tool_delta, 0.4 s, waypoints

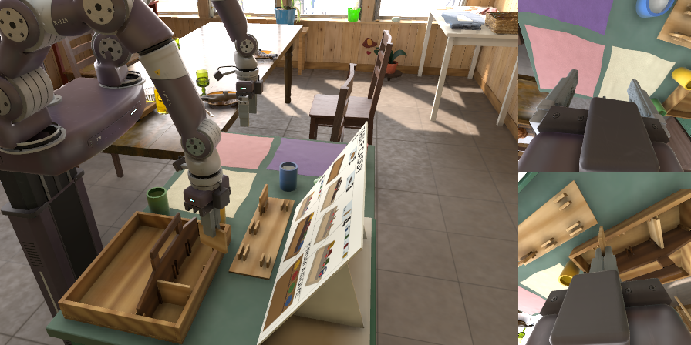R -117 555 677, 0 100 1, -54 1 -84, 5. L -44 490 1152, 0 100 0, -21 0 -98, 94. Base. Camera 1538, -1 52 85, 100 2 0

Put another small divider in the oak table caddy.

R495540502499500468495 L500500500 B500500500
